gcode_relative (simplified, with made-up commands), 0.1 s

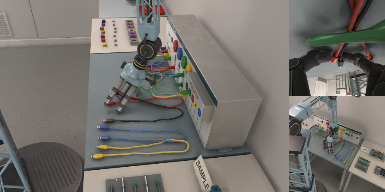R 471 -209 857, -29 30 -91, -78 -62 5, 23, tips 0 -24 158, 30 125 156, 0 22 160, -30 125 157. Camera 34 -1026 1566, 44 65 -62, 84 -54 3

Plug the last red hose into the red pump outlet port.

G91 G1 X0.4 Y1.5 Z-0.6 A0.2 B0.5 C-4.4 S18.4
M100 (thumb) 0.0 3.7 -0.4
M100 (middle) 0.0 -2.8 0.0
